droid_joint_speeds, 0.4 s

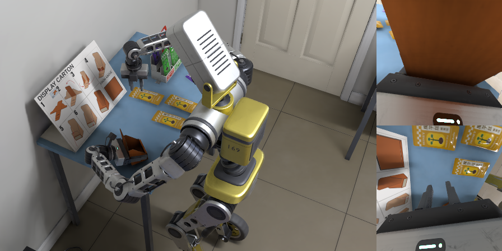R joints 88 34 -91 87 -90 89 -60, 488 -153 933, -3 -1 -100, -91 -41 3, 32. L joints 37 23 -52 61 -65 96 -106, 355 49 805, -60 -75 -27, -78 62 0, 83. Torso joints 409. Base. Camera -369 1041 2363, 29 -59 -76, -88 -47 2

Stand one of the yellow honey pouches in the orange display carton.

[-0.25, -0.16, -0.05, -1.12, -0.06, -0.22, -0.44, 0.71, 0.00, 0.00, 0.00, 0.00, 0.00, 0.00, 0.00, 0.29, 0.000, 0.000, 0.000, 0.000]
